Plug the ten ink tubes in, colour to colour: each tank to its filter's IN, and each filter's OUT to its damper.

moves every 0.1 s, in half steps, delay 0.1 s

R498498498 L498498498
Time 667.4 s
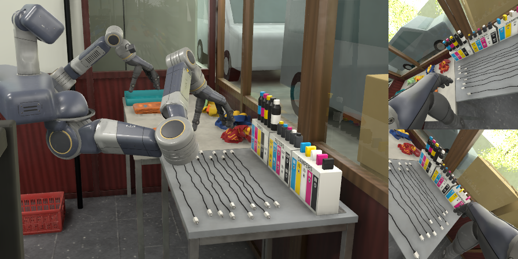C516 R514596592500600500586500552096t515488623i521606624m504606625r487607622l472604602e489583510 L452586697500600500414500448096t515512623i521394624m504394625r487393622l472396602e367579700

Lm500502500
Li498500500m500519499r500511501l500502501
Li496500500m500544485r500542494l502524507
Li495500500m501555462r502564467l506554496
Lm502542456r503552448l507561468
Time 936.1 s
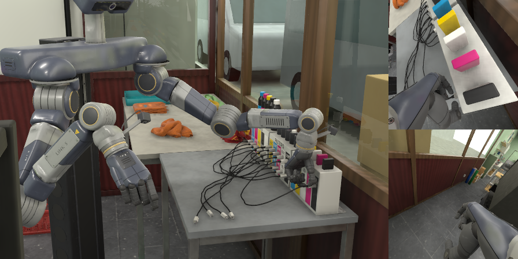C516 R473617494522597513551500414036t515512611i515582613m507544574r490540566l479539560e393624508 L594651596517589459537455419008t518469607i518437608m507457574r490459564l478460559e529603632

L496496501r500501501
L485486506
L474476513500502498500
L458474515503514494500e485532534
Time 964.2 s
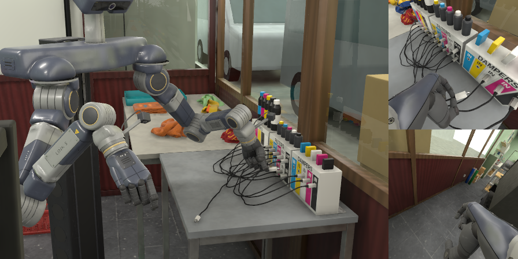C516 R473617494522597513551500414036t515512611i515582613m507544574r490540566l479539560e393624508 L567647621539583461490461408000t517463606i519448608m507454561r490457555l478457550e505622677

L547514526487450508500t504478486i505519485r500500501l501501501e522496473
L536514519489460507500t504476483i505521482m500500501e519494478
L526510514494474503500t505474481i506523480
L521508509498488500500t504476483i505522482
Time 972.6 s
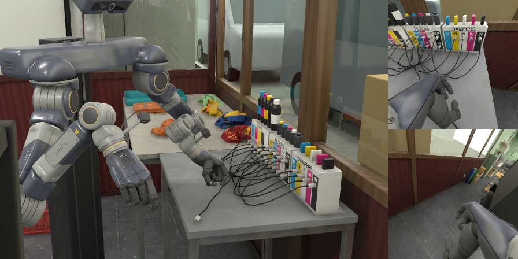C516 R473617494522597513551500414036t515512611i515582613m507544574r490540566l479539560e393624508 L519655603518587454420485441007t518468606i518436607m507457574r490460566l478461559e499620686

L428540460516564488500
L451536471513556490500
L470530484511546493500
L485522492509532495500e532474490
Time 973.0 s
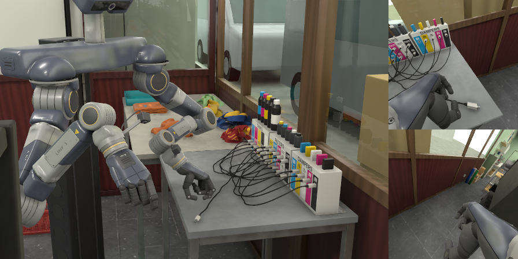C516 R473617494522597513551500414036t515512611i515582613m507544574r490540566l479539560e393624508 L505664595506591460402498481007t518468606i518437607m507457574r490460566l478461559e509616680

L492516497506520497500
L498510500502510498500
L498506500
hold
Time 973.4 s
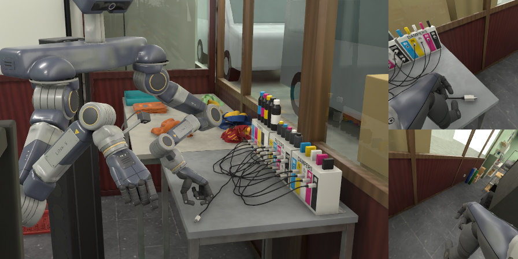C516 R473617494522597513551500414036t515512611i515582613m507544574r490540566l479539560e393624508 L504667595503593462400501494007t518468606i518437607m507457574r490460566l478461559e514612679

hold
L500498502
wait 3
L504506486500512500500
L508512473500522500500
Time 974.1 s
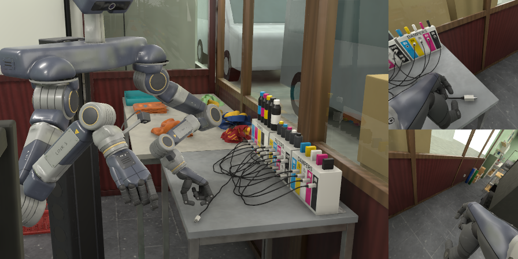C516 R473617494522597513551500414036t515512611i515582613m507544574r490540566l479539560e393624508 L504667595503593462400500494007t518468606i518437607m507457574r490460566l478461559e514612679

L507516477500526500500
L506520485500524500500
L501524492500516500500
L498526498t500497500i501504500
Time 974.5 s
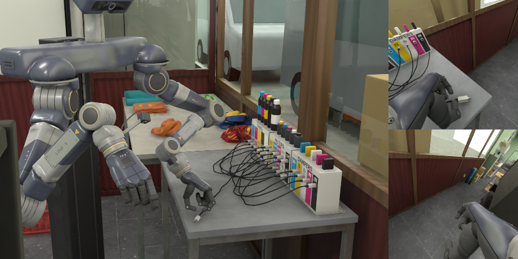C516 R473617494522597513551500414036t515512611i515582613m507544574r490540566l479539560e393624508 L505671589496593463401500512007t518468606i518437607m507457574r490460566l478461559e518608678

L498522500t500496500
L498516500i501504500
L500510502i500504501
Lt500498500i500504501
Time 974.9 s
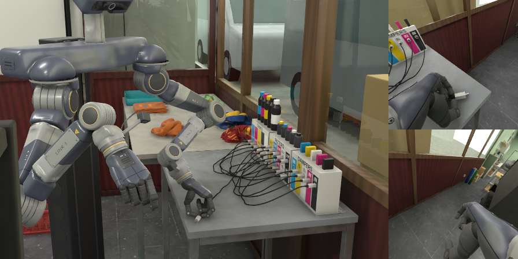C516 R473617494522597513551500414036t515512611i515582613m507544574r490540566l479539560e393624508 L505676589495593463401500514002t518465606i519440607m507457574r490460566l478461559e518609677

L500502502i500505500
Lt499500500i500501500
Lt500493496i501508495m500500499r500500499
Lt502484490i504515489m500500497r500500497l501500498
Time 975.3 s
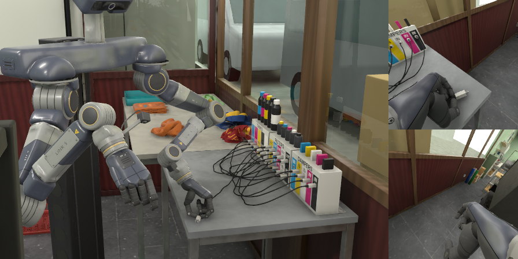C516 R472617494522597513551500414036t515512611i515582613m507544574r490540566l479539560e393624508 L505676589495593462401500514000t518464606i519444608m507457574r490460566l478461559e518609677

Lt503476483i505522483
Lt502481488i504518488m500500497r500500497l501499497
Lt502485492i503514492m500500497r500500497
L500496502t501489495i502511495m500500497l501500498
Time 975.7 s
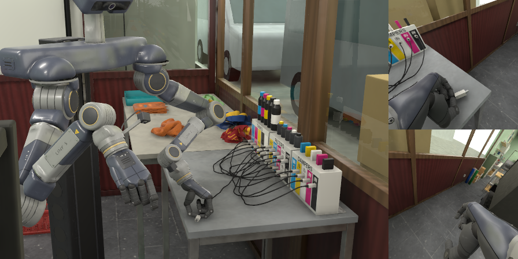C516 R473617494522597513551500414036t515512611i515582613m507544574r490540566l479539560e393624508 L505676589495593463401500514000t518461604i519447606m507457571r490460563l479460557e517609677

L504482502t501489494m500500497r500500497l500500498
L507464505500496502500t501489494m500500497l500500498e509484505
L517448510498480504500m500500497r500499497l500500498e498494512
L526436517496462503500m500500497l500499498e482510516
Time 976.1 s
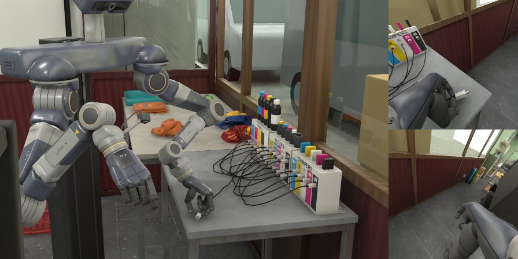C516 R473617494522597513551500414036t515512611i515582613m507544574r490540566l479539560e393624508 L506672589495593463401500513000t518462606i519447607m507456567r490460559l479460554e518607678

L539432529493448505500m500500497l500499498e469520522
L549434541491440507500t502486492i503514492m500499498r499499499e464522526
L560440550491438507500t502483490i503515490r499499499l500499499
L569448555493438507500t503481488i504518488m500499499
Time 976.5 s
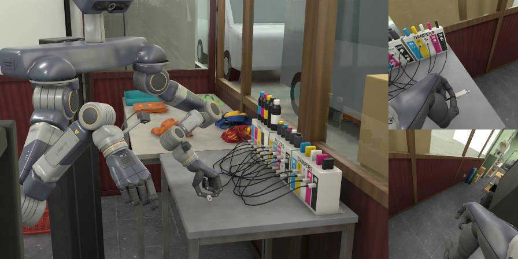C516 R472617494522597513551500414036t515512611i515582613m507544574r490540566l479539560e393624508 L515658595505591458403495477000t517462606i519447607m507456563r490459557l479459552e513610683

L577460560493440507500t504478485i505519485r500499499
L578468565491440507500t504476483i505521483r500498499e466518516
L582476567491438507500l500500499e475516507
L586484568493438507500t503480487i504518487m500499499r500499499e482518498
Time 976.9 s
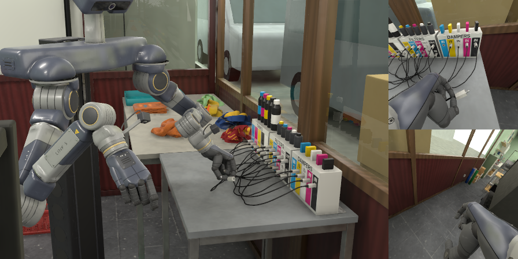C516 R473617494522597513551500414036t515512611i515582613m507544574r490540566l479539560e393624508 L532649608519589458424487437000t517462606i519448607m507455562r490458556l478458551e504614688

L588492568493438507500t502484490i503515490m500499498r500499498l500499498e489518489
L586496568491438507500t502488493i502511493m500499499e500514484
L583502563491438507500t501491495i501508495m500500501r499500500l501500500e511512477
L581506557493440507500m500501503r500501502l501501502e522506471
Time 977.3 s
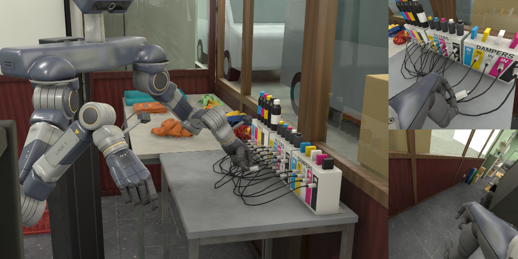C516 R473617494522597513551500414036t515512611i515582613m507544574r490540566l479539560e393624508 L552647623532588465462478410000t517462606i519448607m507454561r490456554l478457550e501618686

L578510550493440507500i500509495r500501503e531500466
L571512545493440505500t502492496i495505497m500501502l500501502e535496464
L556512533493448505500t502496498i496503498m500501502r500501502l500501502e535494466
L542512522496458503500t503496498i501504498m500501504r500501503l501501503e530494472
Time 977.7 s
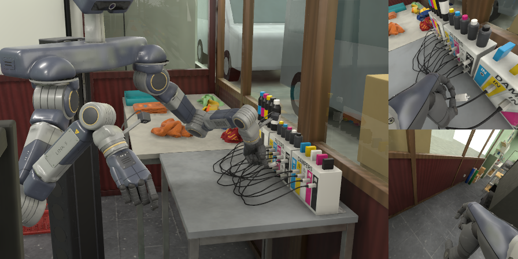C516 R473617494522597513551500414036t515512611i515582613m507544574r490540566l479539560e393624508 L569649635540588477507471404000t515462606i519448608m507455564r490458557l478458552e507618679

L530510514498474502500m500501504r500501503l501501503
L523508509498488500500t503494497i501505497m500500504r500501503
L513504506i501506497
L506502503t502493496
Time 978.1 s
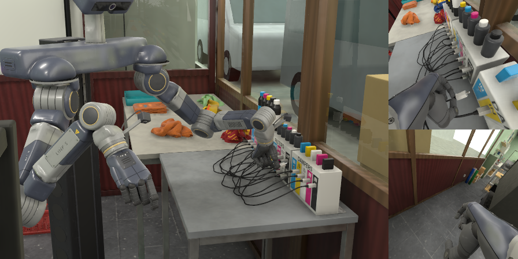C516 R473617494522597513552500414036t515512611i515582613m507544574r490540566l479539560e393624508 L577652638542589483528469409000t516462607i519447608m507457568r490459560l479460555e512617675

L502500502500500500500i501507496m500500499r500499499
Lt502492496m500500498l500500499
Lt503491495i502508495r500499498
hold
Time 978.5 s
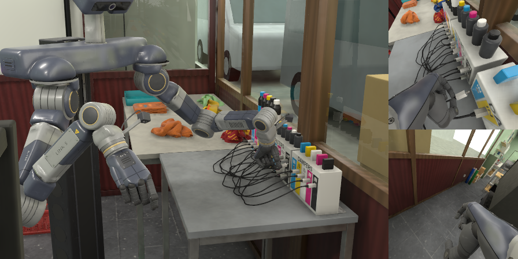C516 R473616494522597513552500414036t515512611i515582613m507544574r490540566l479539560e393624508 L578652639543589483529469409000t516462607i519448608m507456569r490459561l479460555e512617675

L498498502500500502500t502490494i501509494m500500498r500500498l500499499
L502498502498502514500
L507496505495504526500t503489494i498509494m500499498l500499498
L509496505492506531500
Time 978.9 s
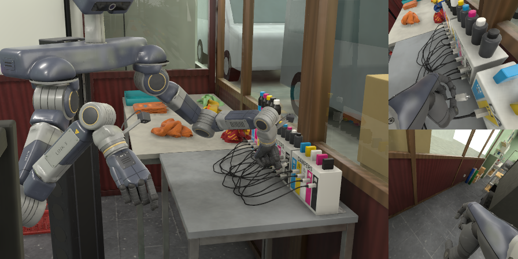C516 R473617494522597513551500414036t515512611i515582613m507544574r490540566l479539560e393624508 L578652639539591483529470409000t516462606i522448608m507456566r490458559l478459554e513616674

L509496505494506533500t504488493i501511493m500499498r499499498
L508494503494506533500
L508494503492504529500e534460486
L508496503496502518500e523468493
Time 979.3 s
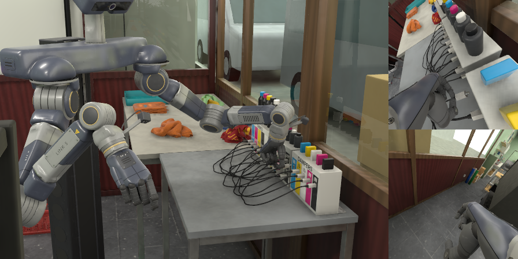C516 R473617494522597513551500414036t515512611i515582613m507544574r490540566l479539560e393624508 L580652640514596477533473409000t515462606i519448608m507455564r490458557l478459552e520610671

L507498505499502506500
L506500503
L506498503
L506498501
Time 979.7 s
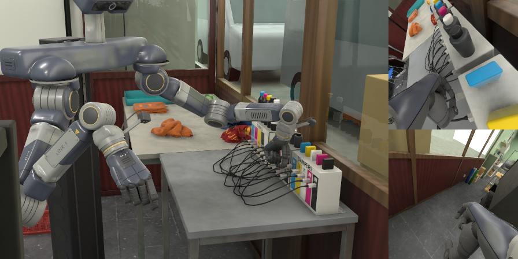C516 R473617494522597513551500414036t515512611i515582613m507544574r490540566l479539560e393624508 L582652640506597474534474409000t515462606i519448608m507455564r489458557l478458552e524606670

L506498501
L508498503501498496500t504486492i503513492m500500499r500499499l500500499
L510496503501498494500t505483489i504515489
L512496504501498494500t505481488i504517487
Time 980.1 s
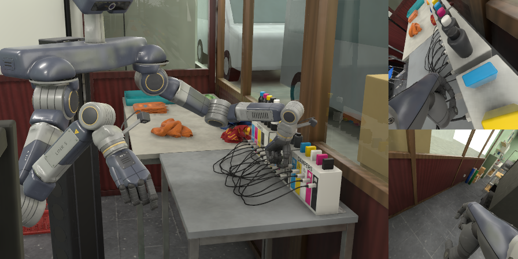C516 R472617494522597513551500414036t515512611i515582613m507544574r490540566l479539560e393624508 L582652640506597475534474410000t515461606i519448608m507455564r489457557l478458552e524605669

L512496504501498492500i504518487l501500500
L514496504501498492500t506481487i504518486m500500501
L515496506501498494500t507480487i505519486r500501501
Lt507480486i505520484l501500501
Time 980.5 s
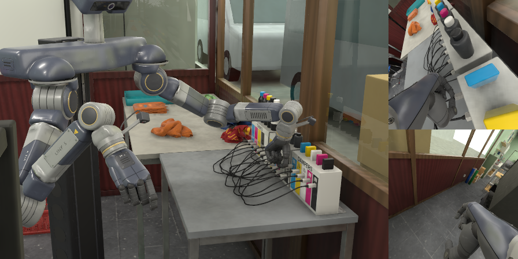C516 R472617494522597513552500414036t515512611i515582613m507544574r490540566l479539560e393624508 L583651640510596475534473410000t513461606i519447609m507455563r490457556l478458551e524606669

L514496504501500496500t507479486
Lt507479485i505521483
hold
Lt508478484i506522482
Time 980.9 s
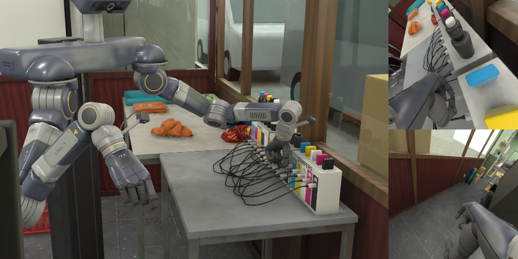C516 R472617494522597513552500414036t515512611i515582613m507544574r490540566l479539560e393624508 L583651640511596476534473410000t513460606i519447609m507455564r490458557l479458552e524606669

hold
Lt508477483i506523481
hold
Lt508476482i506524480r500499499l500500499
hold
L511498506498500500500t508475480i506525478m500500499
L501498504497502506500
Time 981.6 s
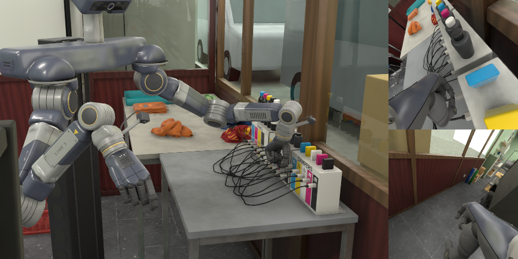C516 R472617494522597513551500414036t515512611i515582613m507544574r490540566l479539560e393624508 L583651640511596476534473410000t513460607i519447609m507455564r490457556l478458551e524606669

L492500503499504510500
L484500500
L476500499500500498500t507477483i505522481r500500499e490506513
L480498499502498484500t506481487i504519485m500499498r500499498l500499499
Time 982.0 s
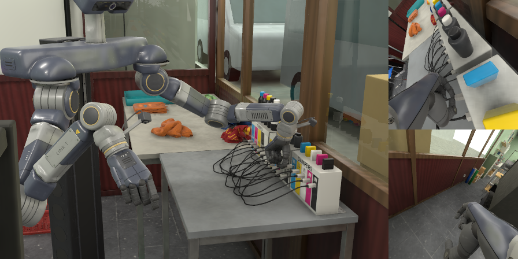C516 R473617494522597513551500414036t515512611i515582613m507544574r490540566l479539560e393624508 L582652640506597475534474409000t514460607i519447609m507455563r490457556l478458551e524606669

L486500498505496476500t506485490i503515489
L488500496505496474500t505489493i502512492m500500499
L490502497506496472500t505492495i502510494m500501502r500501501l501501501
L492502497506494472500t504493496i501508495m500501503r500501503l501501502
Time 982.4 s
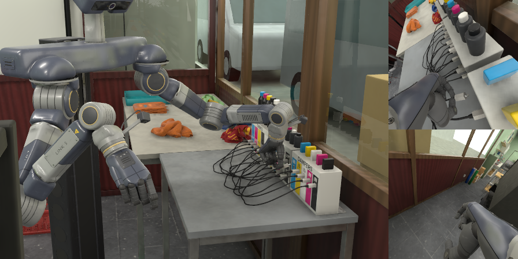C516 R472616494522597513551500414036t515512611i515582613m507544574r490540566l479539560e393624508 L579652639521595478532472409000t514460607i519448609m507454561r490456555l478457550e519610673

L492502497505494474500m499501504r500502503l501501503
L492502499505496480500
L494500499504498486500t504490495i502509494r500501501
L496498499501500492500
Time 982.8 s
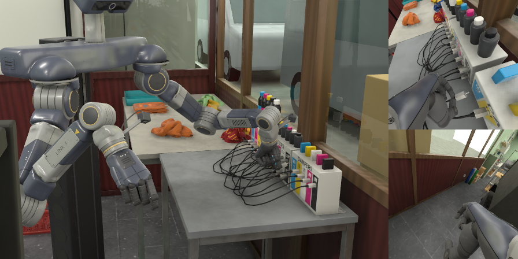C516 R473617494522597513551500414036t515512611i515582613m507544574r490540566l479539560e393624508 L578652639539590482530470409000t515461607i519448609m506456565r490458558l478459553e514615675

L498500500501500496500t504489494i502510493
hold
Lt504488493i502511492m500500499r500499499l500500499
hold
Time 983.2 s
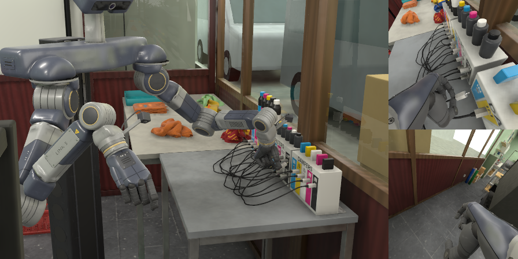C516 R473617494522597513551500414036t515512611i515582613m507544574r490540566l479539560e393624508 L578652639543589484529469409000t515461607i520448609m506456566r490458558l478459553e513616676

Lt504487492i502513491
hold
L498498502499500504500t504486492m500499499r500500499l500500499
L500500502497500510500
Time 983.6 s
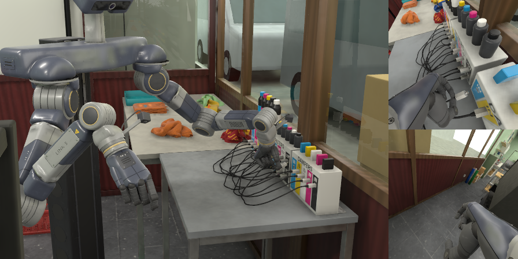C516 R473617494522597513551500414036t515512611i515582613m507544574r490540566l479539560e393624508 L578652639543589483529469409000t515461607i519448608m506456565r490458557l478459552e513616676

L502504502496500516500
L501506504497500520500e521482493
L501504504497500520500
L501504504495500520500
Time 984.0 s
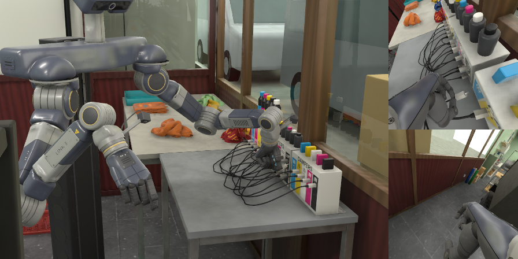C516 R473617494522597513551500414036t515512611i515582613m507544574r490540566l479539560e393624508 L579653639533593482532471410000t515461607i519448608m506455564r490458557l478459551e515613674

L502502502495500520500
L500502502496500516500
L500502502499500510500
hold
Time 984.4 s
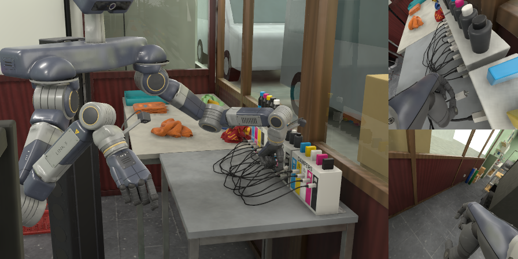C516 R473617494522597513551500414036t515512611i515582613m507544574r490540566l479539560e393624508 L579655639520596479536473411000t515461607i519448608m506455564r490458557l478459551e519611672

L498498502500500502500
L498498502
hold
hold
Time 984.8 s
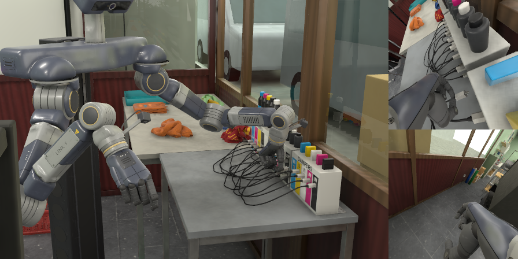C516 R473617494522597513551500414036t515512611i515582613m507544574r490540566l479539560e393624508 L579655640517596479537474411000t515461607i519448608m506455564r490458557l478459551e520610672

L506500501
L512500502
L514498502
L512498502
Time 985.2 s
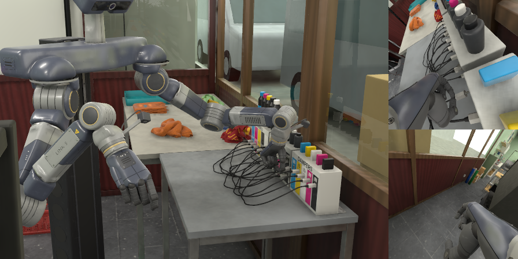C516 R473617494522597513551500414036t515512611i515582613m507544574r490540566l479539560e393624508 L580655640517596479537474411000t515461607i519448608m506455564r490458557l478459551e520610671

L508498501
L506498503
L506498503
L506498501
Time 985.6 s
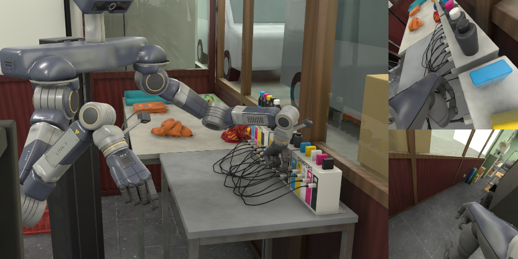C516 R473617494522597513551500414036t515512611i515582613m507544574r490540566l479539560e393624508 L583655640517596479537474411000t515461607i519448608m506455564r490458557l478459551e522608670

L508498501501500496500
L508498501501500494500t505483490i504516489m500500499r499499499
Lt505481488i504518487
L505496505500498498500t506479485i505520484
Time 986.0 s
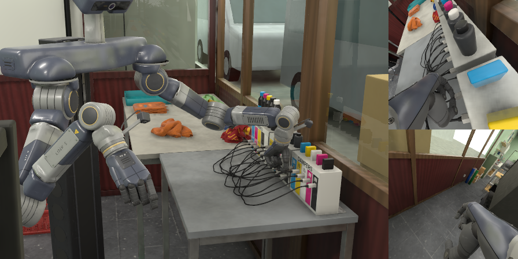C516 R472617494522597513551500414036t515512611i515582613m507544574r490540566l479539560e393624508 L584655640519596479536473411000t515461607i519448609m506455563r490457556l478459551e522608670

L505496505500498498500t506477483i505522482
Lt507475480i506524479
Lt507474479i506525478
hold
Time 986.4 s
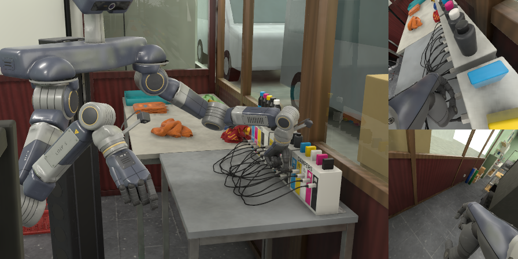C516 R472617494522597513551500414036t515512611i515582613m507544574r490540566l479539560e393624508 L584655640519596479537473411000t515460607i519447609m506455563r489457556l478459551e522608670

hold
L505492505500500498500
L505488505
L507486505501500496500
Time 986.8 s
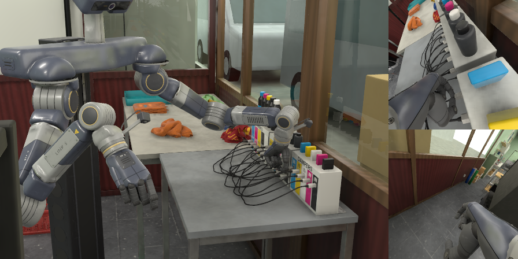C516 R472617494522597513551500414036t515512611i515582613m507544574r490540566l479539560e393624508 L584655640519596479537473411000t514460607i519447609m506455563r489457556l478459551e522608670

L509486505
L509486505501498496500t508477482i506524480
L509484505501498496500t507479484i505522482
L511486506501500496500t507481487i505519485m500500501r500500501
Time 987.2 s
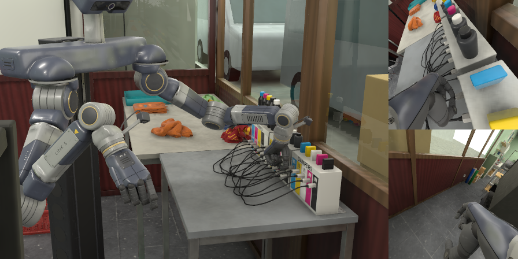C516 R472617494522597513551500414036t515512611i515582613m507544574r490540566l479539560e393624508 L584653640521596479537473411000t514460607i519447609m506455563r489457556l478459551e522608670

L511490506501500494500t506484489i504517488m500501502r500501502l501500501
Lt506487491i503514490m500501503l501500502
Lt506490493i503512492m500501503r500501502l501501502
Lt505493495i502509494m500500503r500501503l501501502
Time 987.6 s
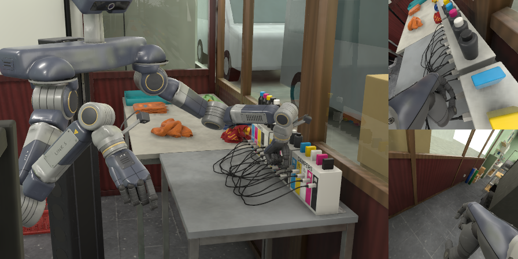C516 R472617494522597513551500414036t515512611i515582613m507544574r490540566l479539560e393624508 L584652640522595480536472411000t513460607i519447609m506456565r490458558l478459553e522608670

hold
L509496507m500500503r500501502l500500502
Lt505491495i502510494
Lt505490495r500500501
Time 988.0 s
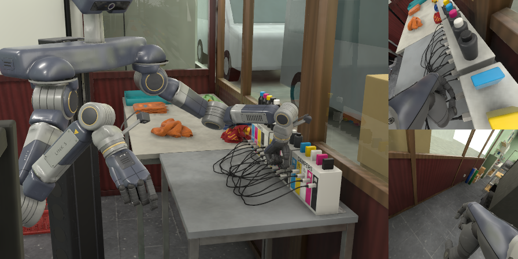C516 R472617494522597513551500414036t515512611i515582613m507544574r490540566l479539560e393624508 L584652640523595480536472411000t513461607i519447609m506456568r490459561l478460555e522608670

L509498507i502511493
L511498509501498496500t505489494
L515496510501498494500t506488493i502512492
L517496508501498490500
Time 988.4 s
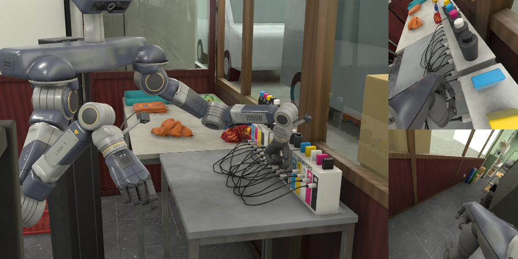C516 R472617494522597513551500414036t515512611i515582613m507544574r490540566l479539560e393624508 L585652640524595480536472411000t512461607i519447609m506456569r490459561l478460555e522608670

L519496507502496488500t507487493i503513491m500500499
L523496507501496490500
L527496510501498492500t507486492i503515490r500500499l501500499e510486501
L529494510
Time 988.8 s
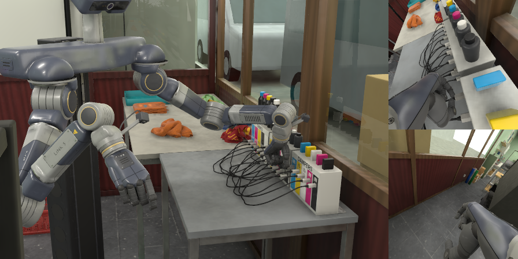C516 R472617494523596513551500414036t515512611i515582613m507544574r490540566l479539560e393624508 L585652640528594481537471411000t512460607i519446610m506456568r490459561l478460555e521609671

L527496510t508486491i504516489
L529494508
L529494508t508485490i504518488m500500499
hold
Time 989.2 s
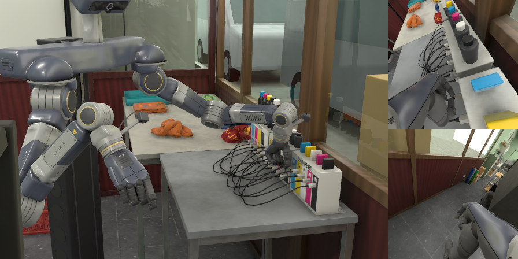C516 R472616494523596513552500414036t515512611i515582613m507544574r490540566l479539560e393624508 L586652641529594482537471411000t511460607i518446610m506456568r490459560l479460555e522607671

Lt508484489i504519487r500499499l500500499
hold
L527494508t508483489i504520486m500500499
L511496506t509482488i505520485r500500499
L496498503
L494498503t507488491i503514489m500500501r500500501l501500501
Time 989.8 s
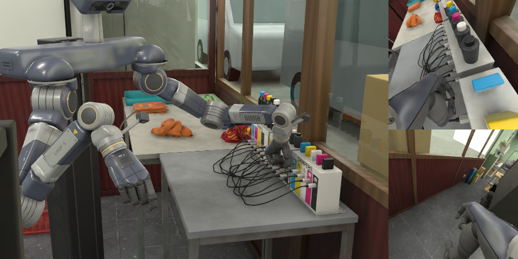C516 R472617494522597513551500414036t515512611i515582613m507544574r490540566l479539560e393624508 L586651641531593482536471412000t512460607i519446610m506456567r490458559l478460554e521608671

L494498503t506500498i501501495m500499504r500500502l500500503
Lt505508500i499492498m500500504r500503504l500501503
Lt505509501i499491499r500503504
Lt503509501i498491501m500500502r500502503l500500502
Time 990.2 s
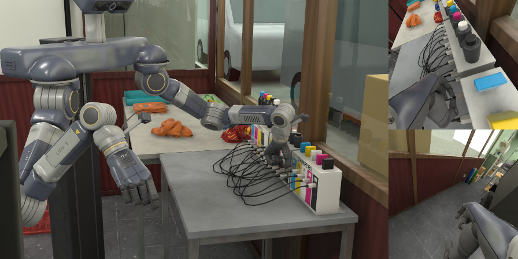C516 R473617494522597513551500414036t515512611i515582613m507544574r490540566l479539560e393624508 L586652641531593482536471411000t516464607i519442607m506456570r490460562l478460556e520609672

Lt501503500i499497501m500500502r500500502
Lt501501499m500500502l501500502
Lt500499499i500501500m500500502r500499501
Lm500500502r500499501
L496496499r500499501l500500501
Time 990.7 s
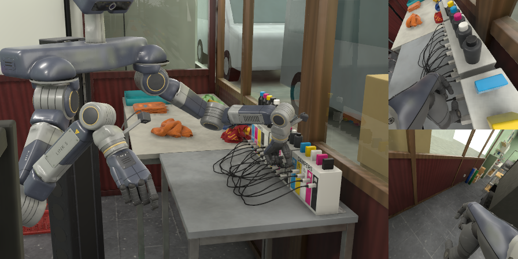C516 R473617494522597513551500414036t515512611i515582613m507544574r490540566l479539560e393624508 L586651641531593482536471411008t518469606i518437608m506456573r490461565l479461559e520609672

L488484500
L478470499500502500500
L465454491502514498500e499486522
L452440480502528496500e505458541
